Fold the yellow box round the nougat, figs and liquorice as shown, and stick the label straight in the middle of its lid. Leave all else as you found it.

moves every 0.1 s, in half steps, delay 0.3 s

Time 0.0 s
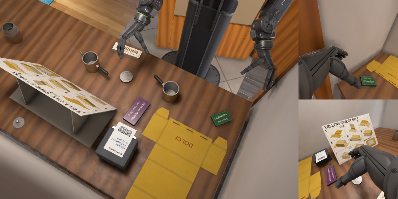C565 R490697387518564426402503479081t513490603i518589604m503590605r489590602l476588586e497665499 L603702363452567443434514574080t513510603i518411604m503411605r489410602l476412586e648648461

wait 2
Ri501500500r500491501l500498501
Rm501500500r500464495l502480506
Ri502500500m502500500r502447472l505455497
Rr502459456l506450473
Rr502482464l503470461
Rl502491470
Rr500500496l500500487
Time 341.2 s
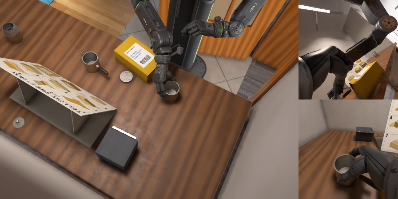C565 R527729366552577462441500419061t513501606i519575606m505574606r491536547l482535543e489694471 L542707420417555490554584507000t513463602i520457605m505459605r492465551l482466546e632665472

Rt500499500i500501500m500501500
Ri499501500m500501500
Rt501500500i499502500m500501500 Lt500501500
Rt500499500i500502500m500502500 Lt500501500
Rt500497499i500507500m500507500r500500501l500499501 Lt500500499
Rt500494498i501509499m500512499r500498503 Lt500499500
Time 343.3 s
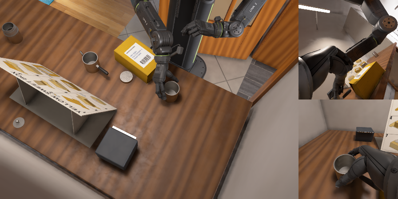C565 R527726366552577462441500420081t513490604i520588605m505588605r491534555l482533550e488694471 L542707420417555490554584507000t513463602i520457605m505459605r492465551l482466546e632665472

R452426540
R434444553500496500500e433498540
R422460565e421494554
R413474573500496500500
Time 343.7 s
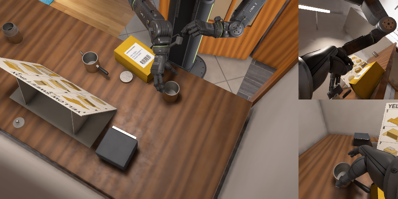C565 R523713369552577462441500419081t513490604i520588605m505588605r491534555l482533550e483694473 L542707420417555490554584507000t513463602i520457605m505459605r492465551l482466546e632665472

R408482576500494500500
R405488578
R405488578499494498500
R406490580
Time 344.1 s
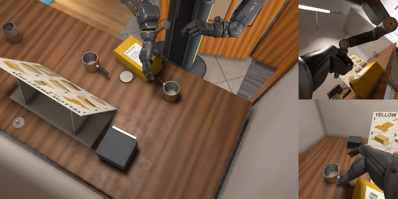C565 R510706380552577463442500418081t513490604i520588605m505588605r491534555l482533550e469693484 L542707420417555490554584507000t513463602i520457605m505459605r492465551l482466546e632665472

R405488578500494500500e407440590
R405490578e407426590
R405490578502494499500e411412588
R405488578e418400589
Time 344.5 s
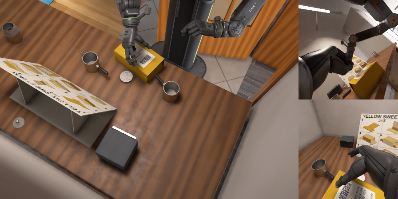C565 R493704393554576464445500417081t513490604i520588605m505588605r491534555l482533550e454686500 L542707420417555490554584507000t513463602i520457605m505459605r492465551l482466546e632665472

R411488574500496500500
R438490551
R469496526500498500500
hold
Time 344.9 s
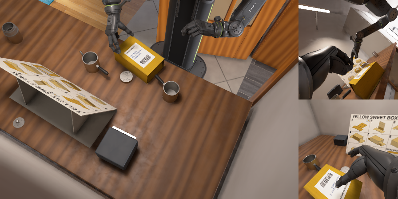C565 R477702407555577466447500415081t513490604i519588605m505588605r491534555l482533550e439669515 L541707421417555490554584507000t513463602i520457605m505459605r492465551l482466546e632665472

hold
hold
hold
hold
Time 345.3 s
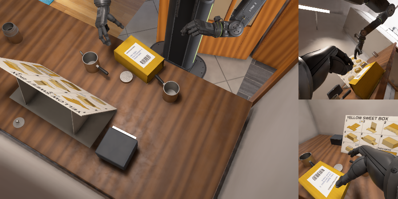C565 R471701412555576466448500415081t513490604i519588605m505588605r491534555l482533550e436664518 L541707421417555490554584507000t513463602i520457605m505459605r492465551l482466546e632665472

hold
R502500499
hold
hold
R503500501
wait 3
Lt500503501i500499501m500498501l500500501
Lt499518503i502485503m501483503r500500502
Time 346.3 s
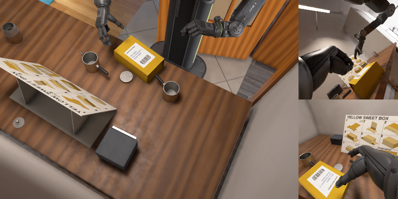C565 R471701412555577466448500415081t513490604i519588605m505588605r491534555l482533550e436664518 L541707421417555490554584507000t513463602i520457605m505459605r492465551l482466546e632665472

Lt499534502i503471501m501467501l500500502
Lt500535500i500472499m500467499l500500502
Lt500523499i498479498m500478498r500500502
Li498488498l500500501
Lr500500502l500500501
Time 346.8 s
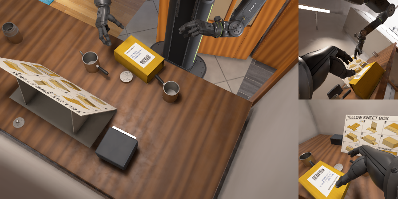C565 R471701412555576466448500415081t513490604i519588605m505588605r491534555l482533550e436664518 L541707421417555490554584507049t513493605i522431607m506429607r492465552l482466548e632665472

hold
Lt500499500r500501501
Lt500499500l500501501
hold
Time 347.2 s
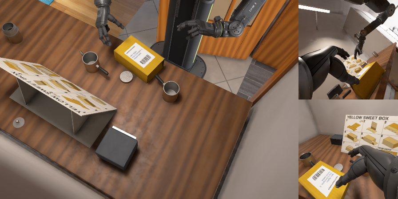C565 R471701412555577466448500415081t513490604i519588605m505588605r491534555l482533550e436664518 L541707421417555490554584507070t512503604i520420605m506420605r492465555l482466549e632665472

hold
hold
hold
L502500499
